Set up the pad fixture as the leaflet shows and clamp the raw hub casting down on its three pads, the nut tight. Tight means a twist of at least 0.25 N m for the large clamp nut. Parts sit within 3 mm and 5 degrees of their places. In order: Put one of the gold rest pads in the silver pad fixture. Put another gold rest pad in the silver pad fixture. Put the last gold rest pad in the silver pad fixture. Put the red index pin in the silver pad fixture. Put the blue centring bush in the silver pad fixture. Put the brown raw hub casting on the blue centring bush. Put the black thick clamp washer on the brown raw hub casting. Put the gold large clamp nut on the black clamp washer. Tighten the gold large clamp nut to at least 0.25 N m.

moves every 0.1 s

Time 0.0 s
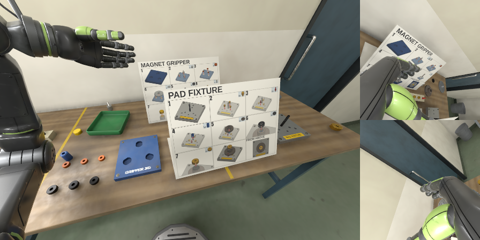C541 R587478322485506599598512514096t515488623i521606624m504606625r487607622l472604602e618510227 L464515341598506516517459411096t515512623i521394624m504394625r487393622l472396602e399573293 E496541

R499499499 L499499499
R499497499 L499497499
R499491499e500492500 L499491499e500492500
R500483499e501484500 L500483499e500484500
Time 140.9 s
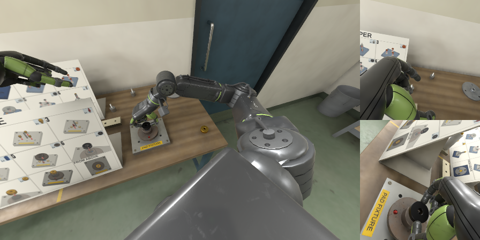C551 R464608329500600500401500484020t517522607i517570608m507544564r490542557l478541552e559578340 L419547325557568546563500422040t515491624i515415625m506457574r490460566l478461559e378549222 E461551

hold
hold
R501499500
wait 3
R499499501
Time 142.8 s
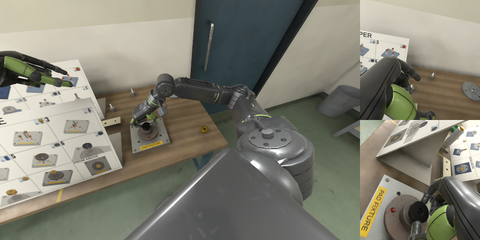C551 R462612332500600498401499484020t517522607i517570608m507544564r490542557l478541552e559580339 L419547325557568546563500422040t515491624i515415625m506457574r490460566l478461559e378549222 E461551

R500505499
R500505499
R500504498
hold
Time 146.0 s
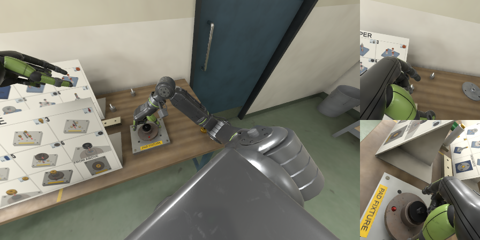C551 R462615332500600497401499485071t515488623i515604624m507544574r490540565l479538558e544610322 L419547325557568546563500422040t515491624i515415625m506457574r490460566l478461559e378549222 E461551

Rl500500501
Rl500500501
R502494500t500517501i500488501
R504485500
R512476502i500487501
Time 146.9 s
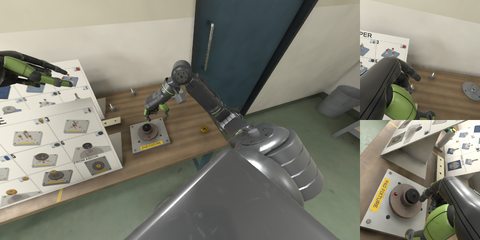C551 R479601335499600498401499485037t515512624i515583625m507544574r490540566l479538559e554602327 L419547325557568546563500422040t515491624i515415625m506457574r490460566l478461559e378549222 E461551

R551501506t500505500i500496500m500500498r500500499l500501499e547496487
R551510505501500499500t500501500i500497500m499500500r500499500l500501500e548499479
R550516504t500503500i500496500m500500499r500500499e546502473
R549519503t500499500i500501500m500500501r500500501l500500501e541504468
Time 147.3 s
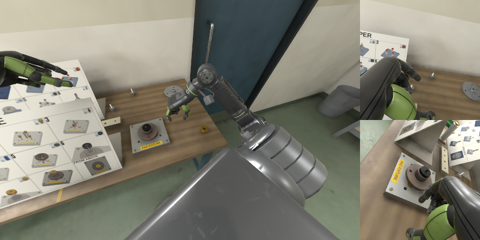C551 R500606338499600499401499485033t515514624i515580626m506544574r490540566l479539559e575602319 L419547326557568546563500422040t515491624i515415625m506457574r490460566l478461559e377549222 E461551

R548521502i500501500e535506464
R547521501501500499500i500501500e528507463
R545520501e522508464
R541517501r500500499e521501469
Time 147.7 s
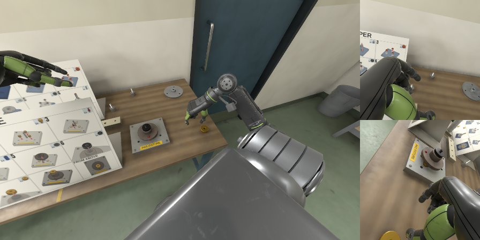C551 R520614339499600499401499485034t515513624i515581625m506544574r490540567l479539560e587605302 L418546326557568546563500422040t515491624i515415625m506457574r490460566l478461559e377549222 E461551

R535514501e522493475
R527511500e516494481
R520508499501500499500
R512505500
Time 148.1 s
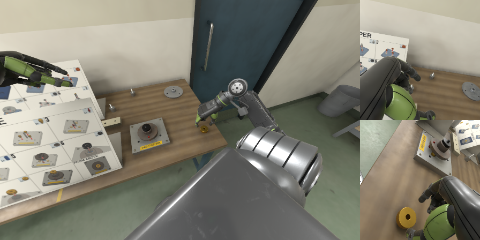C551 R531619339499600500401499485034t515513624i515581625m506544574r490540566l479539560e594604293 L418547326557568546563500422040t515491624i515415625m506457574r490460566l478461559e377549222 E461551

R505502499
hold
hold
hold
R499505498
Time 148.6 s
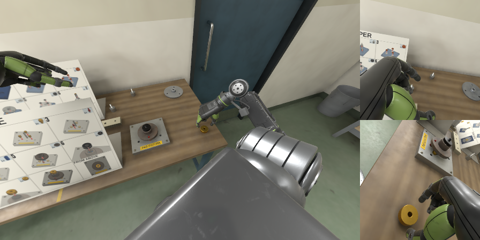C551 R531620339500600500401500485034t515513624i515581625m506544574r490540566l479539560e594604292 L418547326557568546563500422040t515491624i515415625m506457574r490460566l478461559e377549222 E461551

R499511497
R499512496
R500510497
R500507498
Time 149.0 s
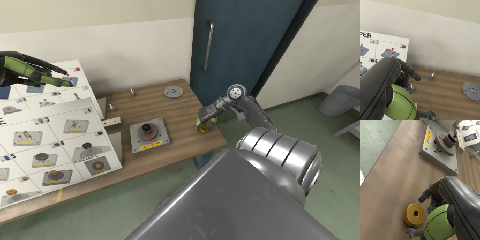C551 R531625338500600500401500485034t515513624i515581625m506544574r490540566l479539560e594606289 L418547326557568546563500422040t515491624i515415625m506457574r490460566l478461559e377549222 E461551

R500504499
R500501499
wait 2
Rt500505500i500495500
hold
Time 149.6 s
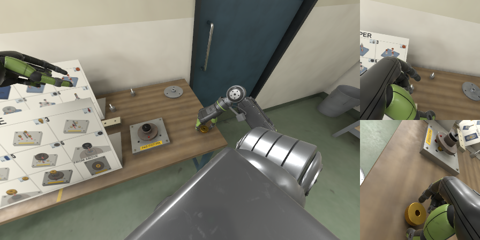C551 R531626338500600500401500485033t515514624i515580626m506544574r490540566l479539560e594606289 L418547326557568546563500422040t515491624i515415625m506457574r490460566l478461559e377549222 E461551

Ri500495500
Rt500504500i500495500
Rt500504500i500495500
Ri500495500
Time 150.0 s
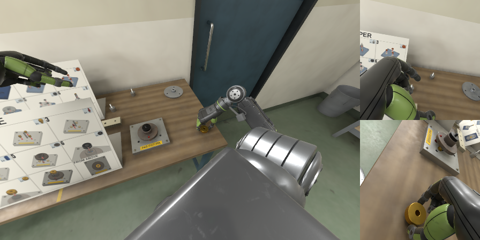C551 R531626338500600500401500485024t515519624i515573626m506544574r490540566l479539560e594606289 L418547326557568546563500422040t515491624i515415625m506457574r490460566l478461559e377549222 E461551

Rt500504500i500494500
Rt500499500i500498500
Rt500505499i500494499m500500499l500500499
Rt501510498i501490497m500500497r500500497l500500497
Rt501513498i501487497l501500497
Ri502488497m500500497r500500497
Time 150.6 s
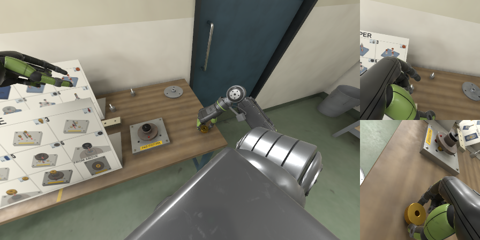C551 R531626338500600500401500485021t515521624i515570625m507544572r490540563l479539557e594606289 L418547326557568546563500422040t515491624i515415625m506457574r490460566l478461559e377549222 E461551

R500496498t501514497i502487497m500500497r500500497l501501498
R500493498500499500500m500500497l501501498
R498492499500497500500m500500497r500500497l500500498
R495493499500495500500m500500497r500500497l500500498
